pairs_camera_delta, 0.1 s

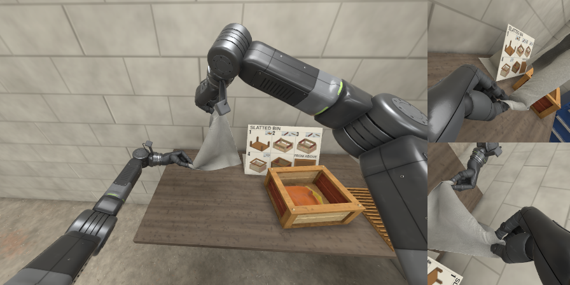R 10 -110 486, 39 23 89, -92 3 39, 0, tips 15 41 124, 24 50 126, 3 45 124, -10 43 56, -22 42 51. L -107 106 669, 84 52 -18, -47 51 -72, 0, tips 16 -39 125, 24 -51 126, 2 -47 125, -10 -43 56, -22 -42 51. Base. Head 3 35. Camera 672, 0 -81 -59

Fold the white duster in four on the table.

R: position x=+0 y=+0 z=+0 thumb thumb_x=+3 thumb_y=+21 thumb_z=-9 index index_x=-3 index_y=-11 index_z=-5 middle middle_x=+2 middle_y=-8 middle_z=-5 ring ring_x=+0 ring_y=+0 ring_z=+0 little little_x=+0 little_y=+0 little_z=+0 | L: thumb thumb_x=+1 thumb_y=-17 thumb_z=-7 index index_x=-2 index_y=+8 index_z=-3 middle middle_x=+3 middle_y=+4 middle_z=-3 ring ring_x=+0 ring_y=+0 ring_z=+1 little little_x=+0 little_y=+0 little_z=+0 | head pan=+0.1 tilt=+0.0
